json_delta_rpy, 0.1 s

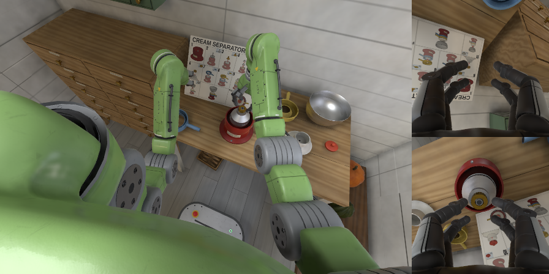R 586 60 190, 3 1 -100, 28 96 1, 40, tips 18 -29 147, 18 27 147, -18 27 147, -18 -28 147. L 575 355 223, 59 25 -77, -39 92 0, 43, tips 18 29 146, 18 -29 146, -18 -29 147, -18 29 146. Base. Camera 94 28 743, 44 19 -88, 40 -92 0

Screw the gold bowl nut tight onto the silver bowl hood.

{"right": {"position": {"x": 0.1, "y": 1.5, "z": 0.4}, "rotation": {"roll": -0.2, "pitch": -1.4, "yaw": 6.7}}}
